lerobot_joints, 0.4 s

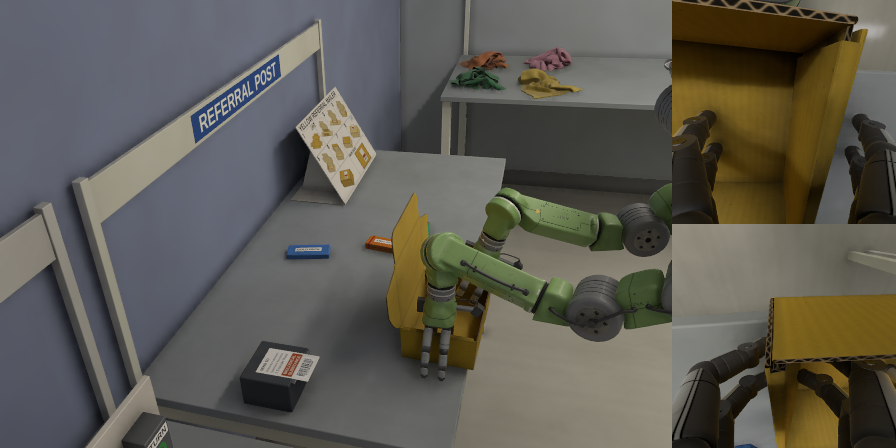R joints -12 -25 58 75 143 109 69, 502 -119 832, 31 3 -95, 3 100 4, 25, tips 18 -17 145, 18 24 145, -18 20 144, -18 -17 145. L joints -14 7 39 58 128 131 56, 540 102 820, 1 6 -100, -1 100 6, 126, tips 19 74 147, 18 -74 146, -18 -73 147, -18 74 147. Torso joints 703. Base. Camera 394 1183 1763, 28 -83 -49, -96 -29 -6
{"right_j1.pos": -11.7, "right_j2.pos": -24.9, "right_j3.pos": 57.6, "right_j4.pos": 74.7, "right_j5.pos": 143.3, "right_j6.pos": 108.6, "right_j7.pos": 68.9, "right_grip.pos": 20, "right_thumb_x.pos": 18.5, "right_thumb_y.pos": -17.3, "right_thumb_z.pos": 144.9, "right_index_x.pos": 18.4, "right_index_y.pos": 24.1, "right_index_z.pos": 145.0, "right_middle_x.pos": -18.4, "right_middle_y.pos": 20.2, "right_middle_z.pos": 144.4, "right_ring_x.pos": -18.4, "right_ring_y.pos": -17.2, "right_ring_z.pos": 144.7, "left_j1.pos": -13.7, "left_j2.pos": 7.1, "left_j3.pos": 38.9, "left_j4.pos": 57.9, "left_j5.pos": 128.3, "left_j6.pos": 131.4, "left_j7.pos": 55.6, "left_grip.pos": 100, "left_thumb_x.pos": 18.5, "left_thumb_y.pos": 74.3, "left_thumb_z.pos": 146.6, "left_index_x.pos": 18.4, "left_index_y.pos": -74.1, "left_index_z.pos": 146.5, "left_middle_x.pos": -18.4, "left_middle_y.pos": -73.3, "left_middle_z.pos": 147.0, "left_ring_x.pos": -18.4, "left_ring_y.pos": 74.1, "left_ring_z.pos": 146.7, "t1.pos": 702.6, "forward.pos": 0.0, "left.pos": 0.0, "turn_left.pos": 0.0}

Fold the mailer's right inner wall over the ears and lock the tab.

{"right_j1.pos": -2.4, "right_j2.pos": -25.8, "right_j3.pos": 55.9, "right_j4.pos": 76.9, "right_j5.pos": 158.7, "right_j6.pos": 106.7, "right_j7.pos": 60.4, "right_grip.pos": 5, "right_thumb_x.pos": 18.5, "right_thumb_y.pos": -9.3, "right_thumb_z.pos": 142.9, "right_index_x.pos": 18.4, "right_index_y.pos": 9.1, "right_index_z.pos": 141.3, "right_middle_x.pos": -18.4, "right_middle_y.pos": 5.5, "right_middle_z.pos": 139.9, "right_ring_x.pos": -18.4, "right_ring_y.pos": -2.3, "right_ring_z.pos": 140.2, "left_j1.pos": -15.3, "left_j2.pos": 8.2, "left_j3.pos": 37.1, "left_j4.pos": 56.1, "left_j5.pos": 125.7, "left_j6.pos": 129.9, "left_j7.pos": 58.1, "left_grip.pos": 93, "left_thumb_x.pos": 18.5, "left_thumb_y.pos": 74.2, "left_thumb_z.pos": 147.1, "left_index_x.pos": 18.4, "left_index_y.pos": -60.6, "left_index_z.pos": 151.1, "left_middle_x.pos": -18.4, "left_middle_y.pos": -70.5, "left_middle_z.pos": 148.3, "left_ring_x.pos": -18.4, "left_ring_y.pos": 74.0, "left_ring_z.pos": 146.8, "t1.pos": 701.7, "forward.pos": -0.1, "left.pos": 0.2, "turn_left.pos": 0.0}
